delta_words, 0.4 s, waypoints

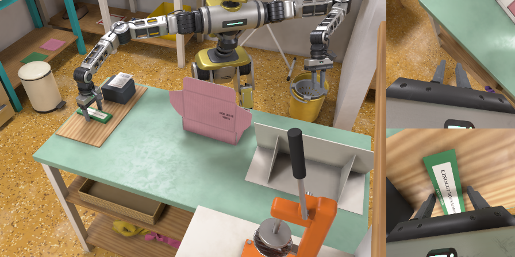R -480 1038 1203, 0 100 0, -47 0 -88, 76. L 530 936 1243, 8 90 -44, -99 0 -17, 25. Base. Camera 1062, -2 69 72, 100 2 0

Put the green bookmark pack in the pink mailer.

R right 0 tipaway 0 close 32
